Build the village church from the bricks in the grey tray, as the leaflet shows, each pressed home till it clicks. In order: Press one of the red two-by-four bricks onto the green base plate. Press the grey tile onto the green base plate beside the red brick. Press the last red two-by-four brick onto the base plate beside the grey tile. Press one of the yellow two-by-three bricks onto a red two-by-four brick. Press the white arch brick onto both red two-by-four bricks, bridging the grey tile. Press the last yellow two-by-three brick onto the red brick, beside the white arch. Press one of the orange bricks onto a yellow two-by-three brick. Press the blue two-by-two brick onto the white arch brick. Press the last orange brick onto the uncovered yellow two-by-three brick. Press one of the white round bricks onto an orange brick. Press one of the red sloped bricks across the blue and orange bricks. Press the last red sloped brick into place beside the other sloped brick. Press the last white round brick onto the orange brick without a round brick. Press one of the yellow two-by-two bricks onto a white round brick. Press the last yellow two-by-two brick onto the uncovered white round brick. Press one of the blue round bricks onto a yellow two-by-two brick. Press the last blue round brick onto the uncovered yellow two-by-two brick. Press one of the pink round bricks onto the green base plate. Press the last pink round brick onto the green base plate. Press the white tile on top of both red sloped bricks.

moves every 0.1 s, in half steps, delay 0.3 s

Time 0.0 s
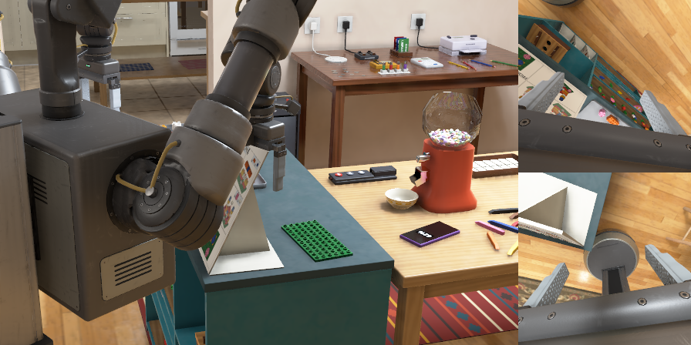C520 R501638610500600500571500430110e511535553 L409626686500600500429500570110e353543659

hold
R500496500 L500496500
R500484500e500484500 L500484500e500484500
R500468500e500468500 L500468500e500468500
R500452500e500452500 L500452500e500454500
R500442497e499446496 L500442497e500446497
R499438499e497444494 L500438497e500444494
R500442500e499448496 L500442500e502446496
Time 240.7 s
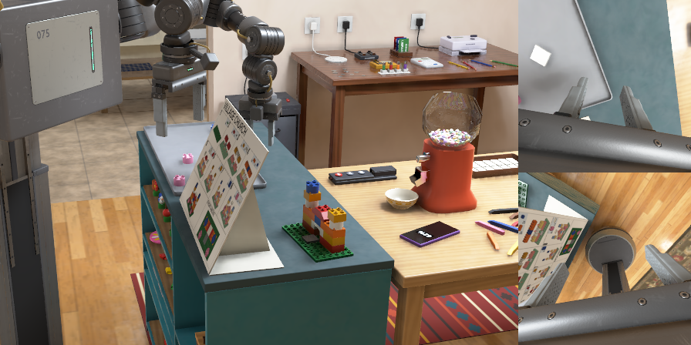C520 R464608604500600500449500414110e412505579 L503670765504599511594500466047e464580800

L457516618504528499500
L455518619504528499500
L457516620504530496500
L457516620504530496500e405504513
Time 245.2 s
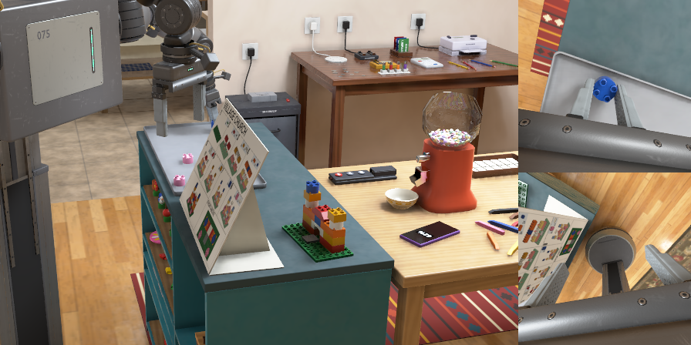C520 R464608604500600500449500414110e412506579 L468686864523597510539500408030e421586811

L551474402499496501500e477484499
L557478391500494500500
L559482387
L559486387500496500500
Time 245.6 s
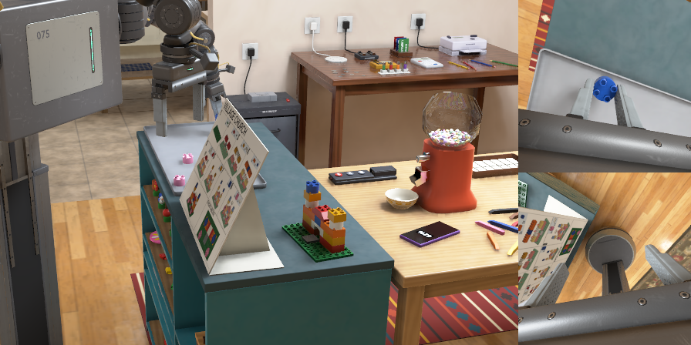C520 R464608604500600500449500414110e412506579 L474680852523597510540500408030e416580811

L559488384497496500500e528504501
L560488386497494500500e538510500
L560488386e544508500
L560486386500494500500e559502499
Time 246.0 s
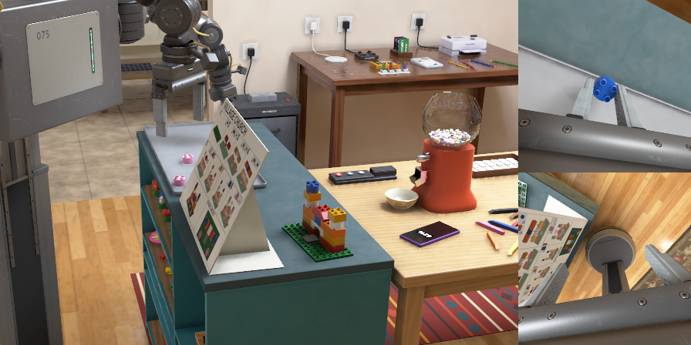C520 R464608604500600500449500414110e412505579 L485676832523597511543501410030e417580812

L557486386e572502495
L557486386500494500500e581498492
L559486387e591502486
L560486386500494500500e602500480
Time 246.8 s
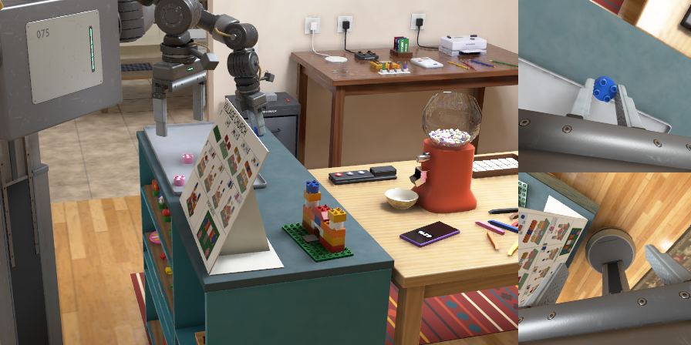C520 R464608604500600500449500414110e412505579 L507671789522597513549500413030e445581808

L557486386500494500500
L556486384
L554486383500496500500
L553486381500496500500
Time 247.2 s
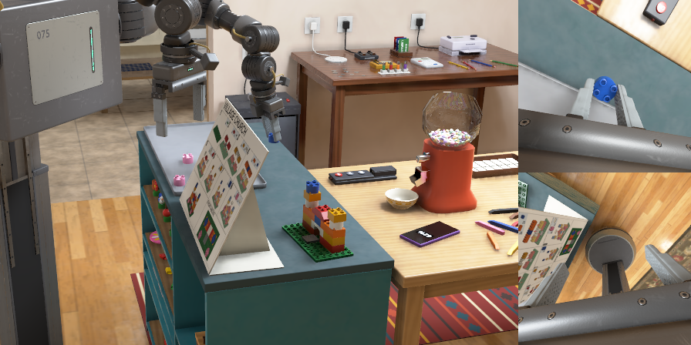C520 R464608604500600500449500414110e412505579 L517669768522597513552500415030e467578799

L552486383500494500500e605484404
L549486383500494500500
L547486381500494500500e588476389
L542488381e580476386
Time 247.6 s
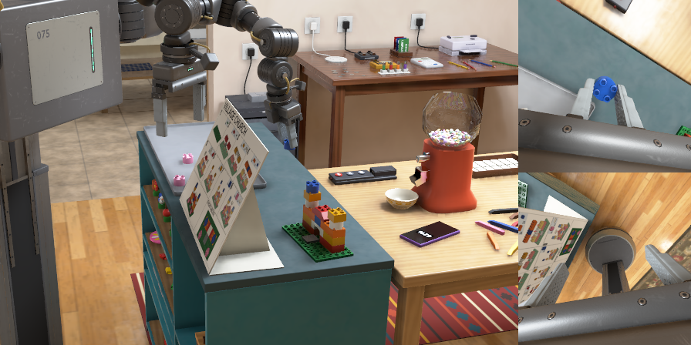C520 R464608604500600500449500414110e412505579 L527666746521597514555500416030e487577783

L540486380500496500500e571466380
L538484379500494500500e562466379
L536484378e553472373
L530484378500494500500
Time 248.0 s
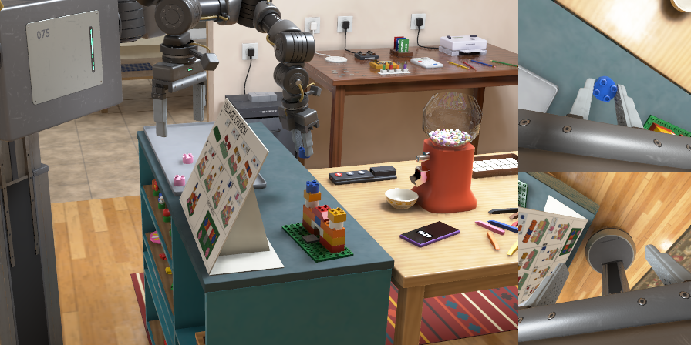C520 R465608604500600500449500414110e412505579 L536664724520597514558500418030e503572762

L526486376e533482378
L522486375499494499500e527478368
L518486373e518480368
L512486373499494499500
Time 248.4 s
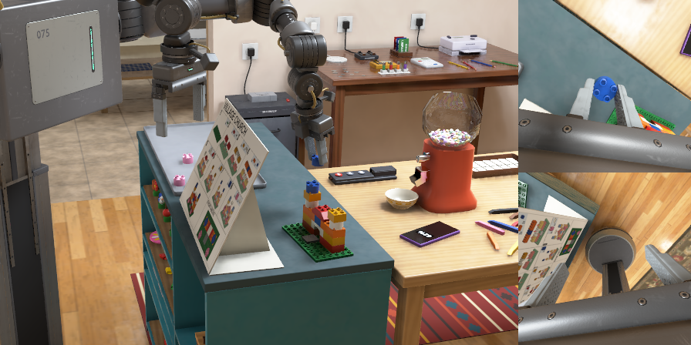C520 R464608604500600500449500414110e412505579 L542661701519597515561500421030e511568739

L511486374500496500500
L508488380500496500500e494490371
L507492391500496500500e487486378
L506496404499496499500e485498396
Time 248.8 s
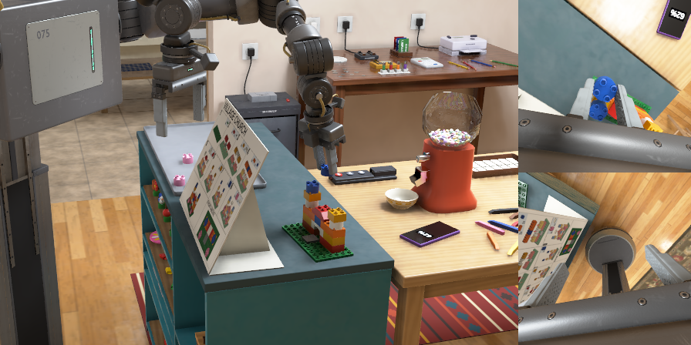C520 R464608604500600500449500414110e412505579 L545659678519597516563500423030e513565715

L507500417499496499500e483508412
L505504432e484516425
L504508446
L503510462
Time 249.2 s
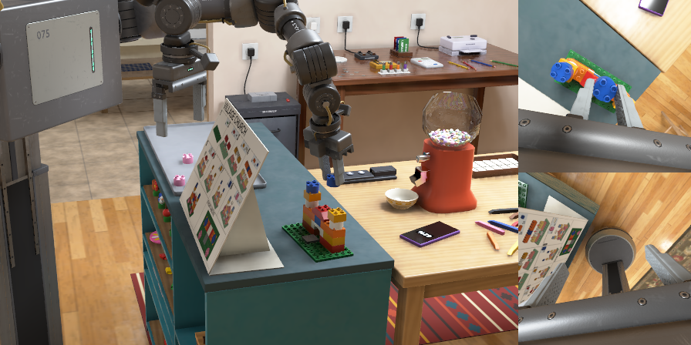C520 R464608603500600500449500414110e412505579 L546658658519597516565500424030e511564694

L502512473500498500500
L502516484
L500522492
L500526497
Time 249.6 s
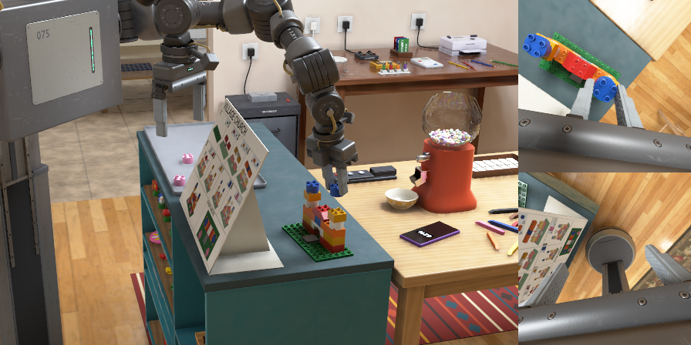C520 R464608604500600500449500414110e412505579 L547659648519597516566500425030e508567685

L500524500
L500516500
hold
hold
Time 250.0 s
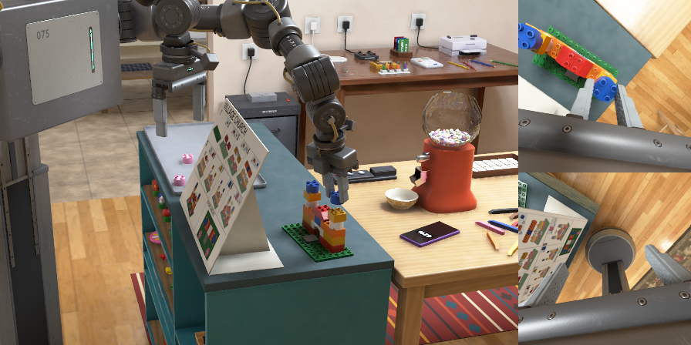C520 R464608604500600500449500414110e412505579 L547663646519597517567500425030e508571683

hold
L500504500
L501508499501500499500
L500510497
L500508497
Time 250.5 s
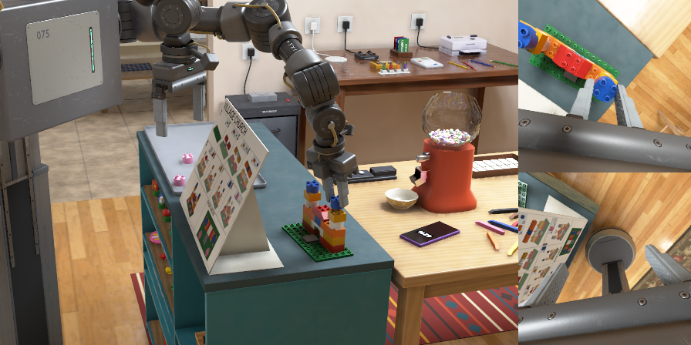C520 R464608604500600500449500414110e412505579 L547665646519597517567500425030e508571683

L499506499
L497506500
L497510500
L497516500
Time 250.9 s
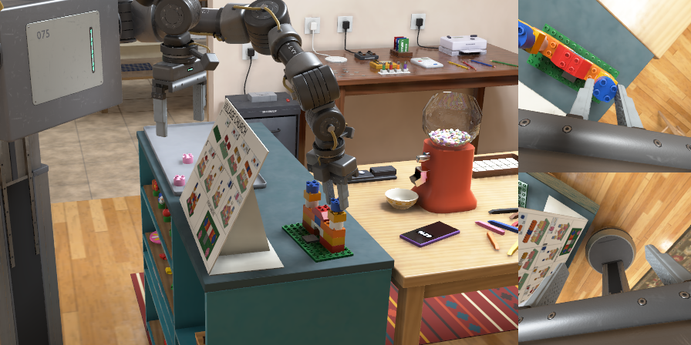C520 R464608604500600500449500414110e412505579 L548666646519597517567500425030e507573682

L499520501
L500526500
hold
hold
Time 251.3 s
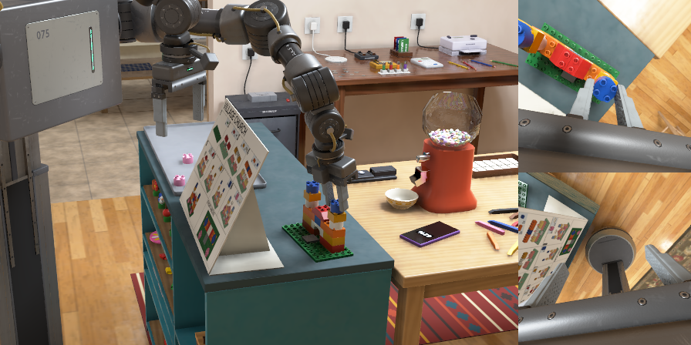C520 R464608604500600500449500414110e412505579 L547667646520596517567500425030e507574681

hold
L500510500
L500502500499500501514
L500500500
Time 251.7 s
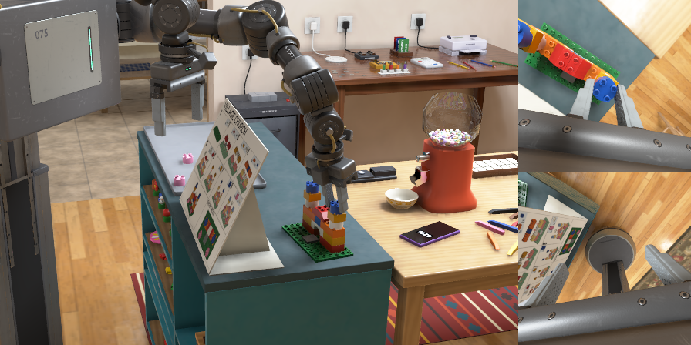C520 R464608604500600500449500414110e412505579 L547668646520596518567500425030e507574681

hold
hold
L497494500
L499478501
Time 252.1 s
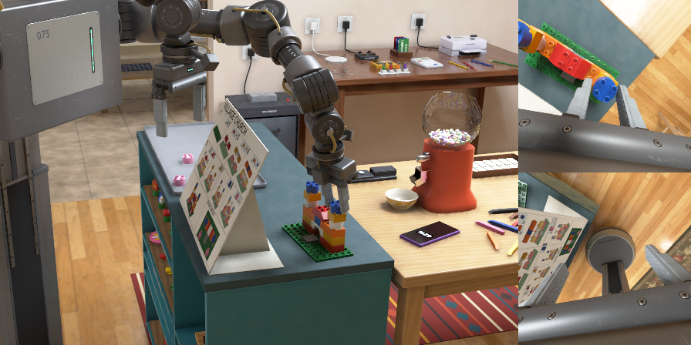C520 R465608604500600500449500414110e412506579 L548668646520597517567500425044e507574681

L499462501
L498454510
L492458521
L483470546
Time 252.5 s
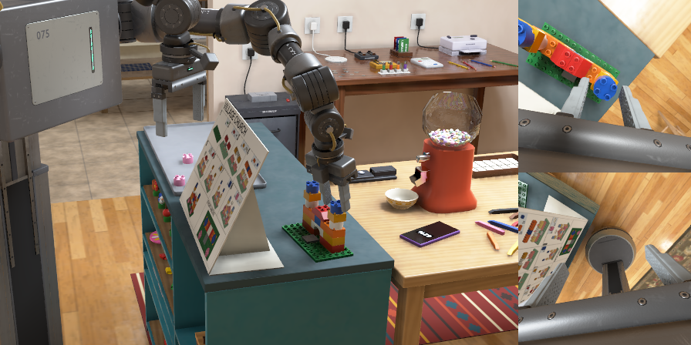C520 R464608604500600500449500414110e412505579 L547665646520597517567500425044e508571682

L477480569500502503500
L466492595
L463500612e519478622
L457506623499502501500e513482631
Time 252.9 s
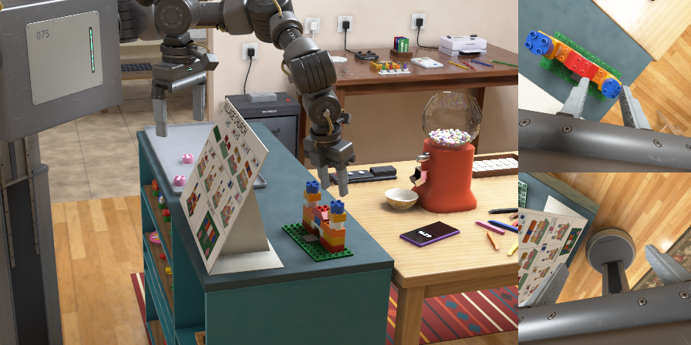C520 R464608603500600500449500414110e412505579 L545658653519597517566500425044e510566692

L457510623
L455512622497502503500
L454514623
L455512625498500504500
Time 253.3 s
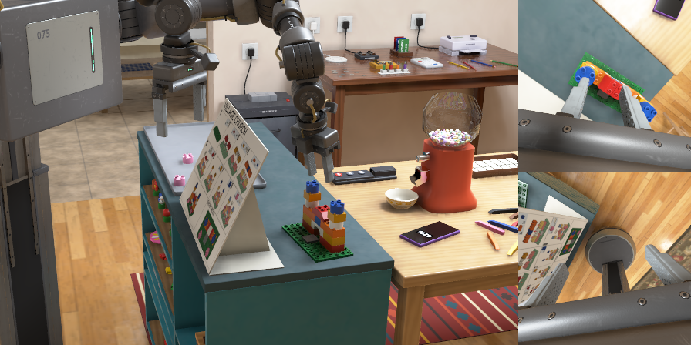C520 R464608604500600500449500414110e412505579 L538659675519597515565499424044e513563715

L457514623
L454514623500500503500
L453514622500502503500e460510620
L450512619
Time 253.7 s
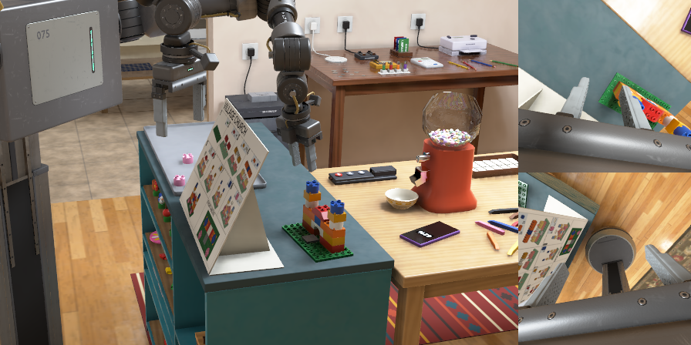C520 R465608604500600500449500414110e412505579 L530661698517597514565499424044e511564740

L448514620499502501500
L443516620499502501500
L440516617
L436514613500502503500
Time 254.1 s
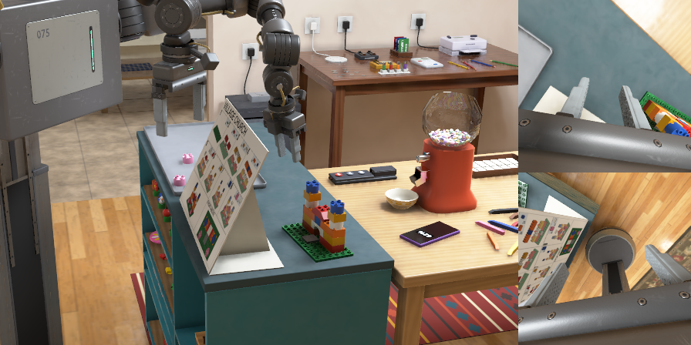C520 R464608604500600500449500414110e412505579 L520664720517598514564500423044e502567763

L430516610498500504500
L426518605
L422518604499500501500
L415518599499502501500e365530584
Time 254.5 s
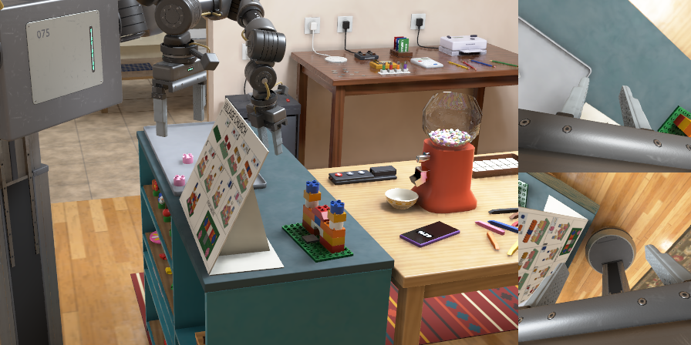C520 R465608604500600500449500414110e412505579 L509667741515598512563500423044e484574786

L409518596e361506571
L404518591500502503500e365484558
L401516582
L396518573
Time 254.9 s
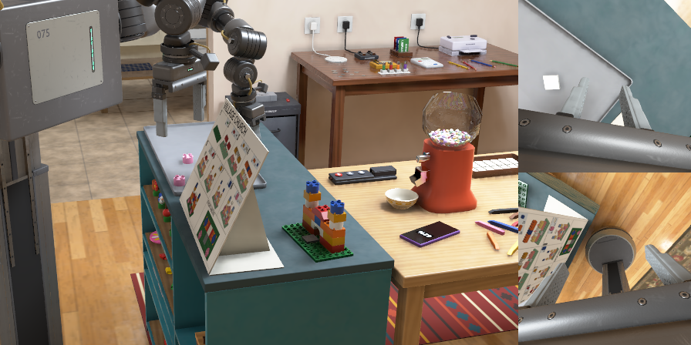C520 R464608604500600500449500414110e412505579 L494671760514598511563500422044e459580803

L393520570499502501500e344496529
L392524566e340502516
L395524563e337508505
L408524554499500501500e362508493
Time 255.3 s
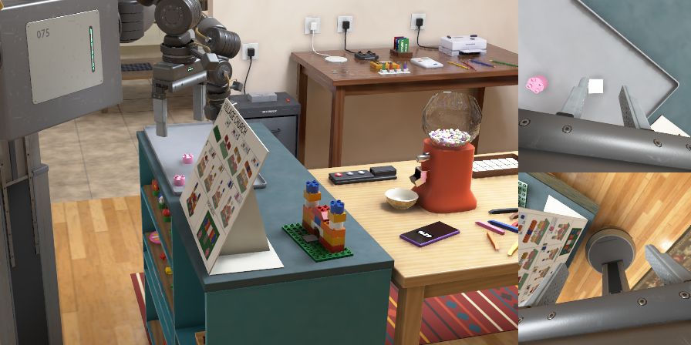C520 R464608604500600500449500414110e412505579 L475674775513599510562500422044e432577811

L422526546e383512487
L442526535e414510488
L457526527e435514487
L474522516499502501500e461516490
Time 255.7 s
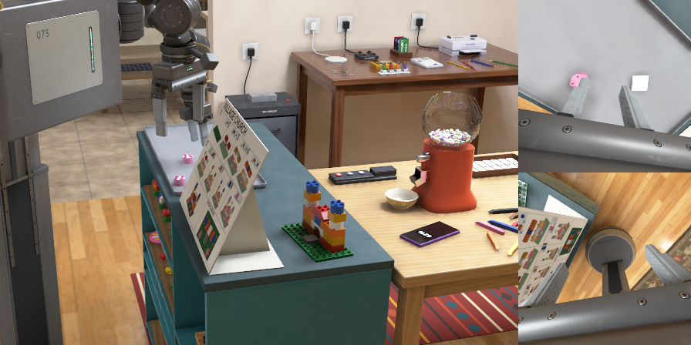C520 R464608604500600500449500414110e412505579 L457679786512599509562500421044e405579811

L484522509
L493514504
hold
hold
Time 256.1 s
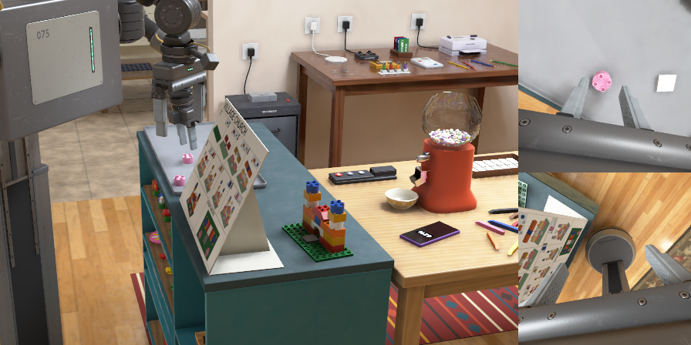C520 R464608604500600500449500414110e412505579 L451683790512599509561500421044e396582809

hold
L500518497
L500536497
L501548499
L501542499
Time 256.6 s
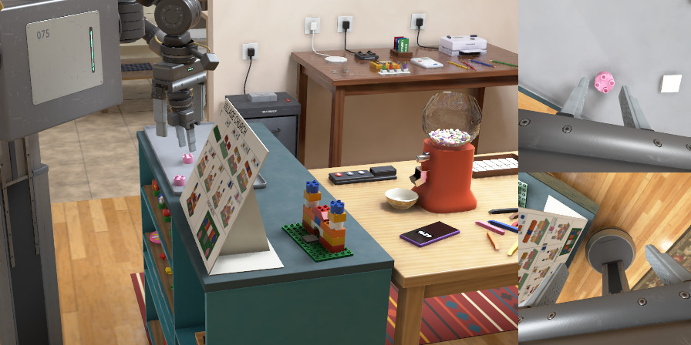C520 R464608604500600500449500414110e412505579 L451685790512599509561500421044e396583808

L500526500
hold
hold
L499500499500498500460
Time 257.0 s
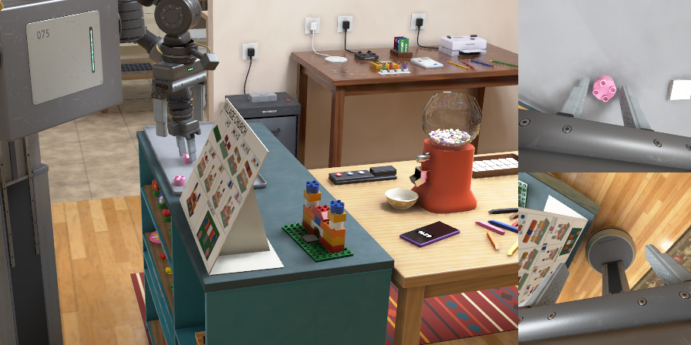C520 R465608604500600500449500414110e412505579 L451693790512599509561500421044e396589808

L500500500500498500460
L500500500500500500460
L500500500500500500469
hold
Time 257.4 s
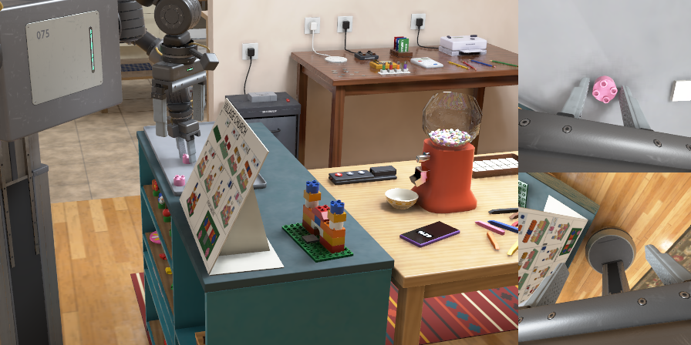C520 R464608604500600500449500414110e412505579 L451693790512599509562500421031e396589808

hold
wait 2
L500480500
L501460499
L507448493e511462506
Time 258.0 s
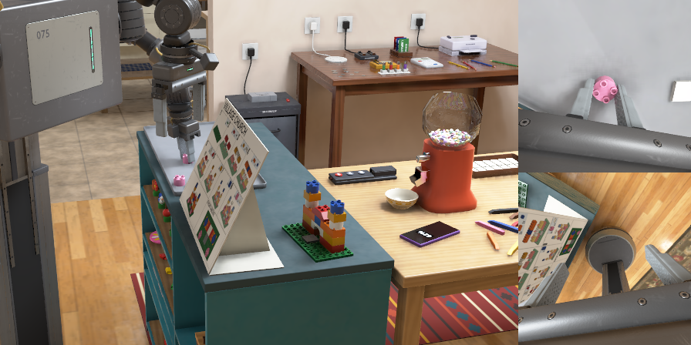C520 R464608604500600500449500414110e412505579 L451693790512599509562500421030e396589808

L516450488
L535456476
L555460462
L578464443500498500500e627482515
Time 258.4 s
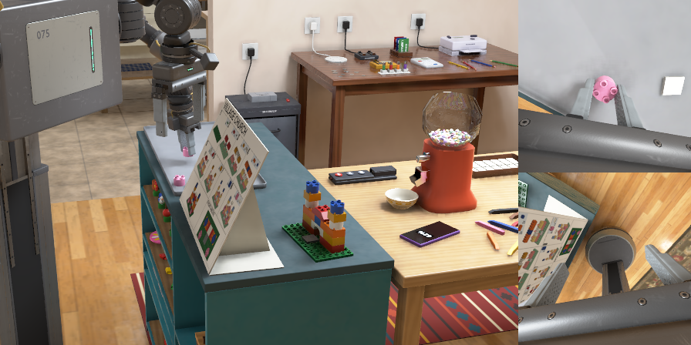C520 R464608604500600500449500414110e412505579 L452685789512599509562500421030e398583809

L593468432e653490507
L603472425501496501500e674496498
L603474425e673496482
L603476422500496500500e665496471
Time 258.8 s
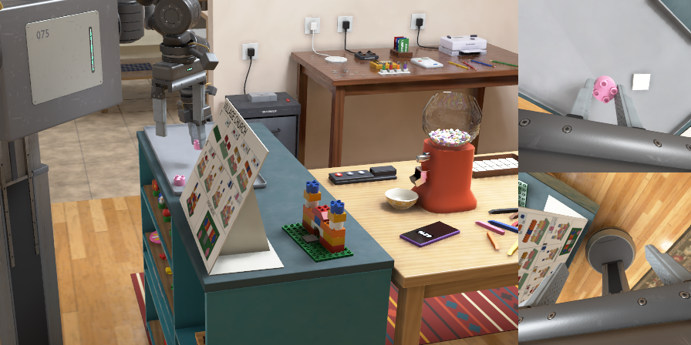C520 R464608604500600500449500414110e412505579 L465678780512599509562500422030e418579812

L601476421e653498458
L599478418500496500500e647500449
L596476415
L590478409
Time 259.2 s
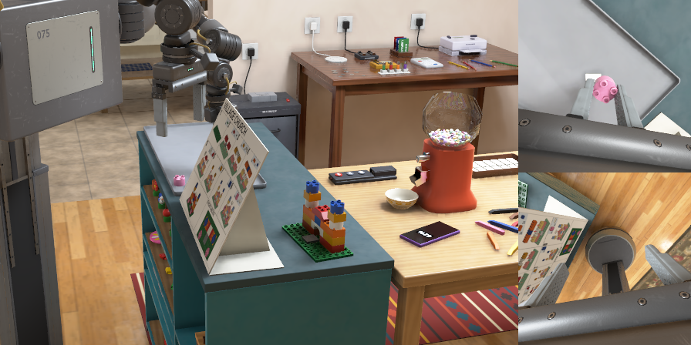C520 R465608604500600500449500414110e412505579 L484673765511599509564500423030e449579807

L586476402501498499500
L579478398501496499500
L574478395e610488407
Re504498499 L565478392500496500500e601474400
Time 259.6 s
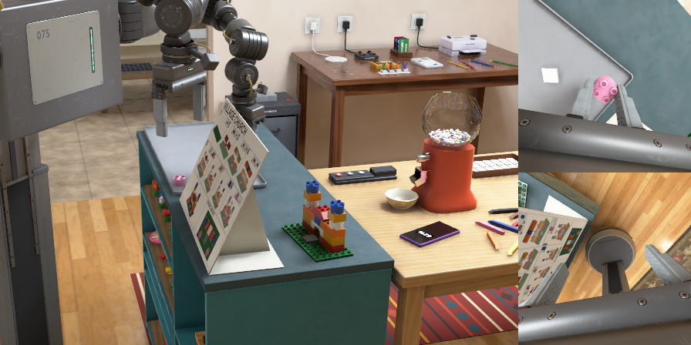C520 R465608604500600500449500414110e412505579 L501669749511599510565500424030e474578794

Re503500497 L561478387e594460392
L557478383499496499500e585454386
L550478381e576454376
L545478381e563460380
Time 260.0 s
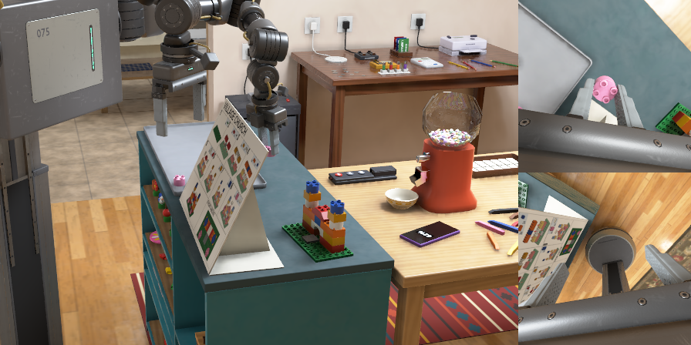C520 R464608604500600500449500414110e412505579 L514665728511599510567500426030e494574775

L540478380500498500500e555470377
L536480375e546476377
L532482374500496500500e538470371
L529482374e528468369
